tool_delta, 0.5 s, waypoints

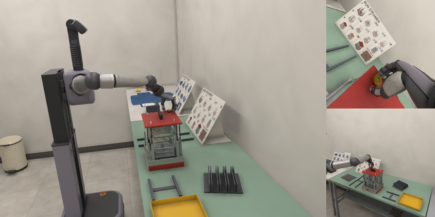R 4 458 1456, 0 100 0, 96 0 27, 31, tips 13 17 104, 18 61 105, 3 62 105, -11 61 102. Base. Camera 1503, -2 29 96, 100 6 0

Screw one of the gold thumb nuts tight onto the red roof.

R500501501500500500476t502524493i500487497m500492498r500494500 B500500500
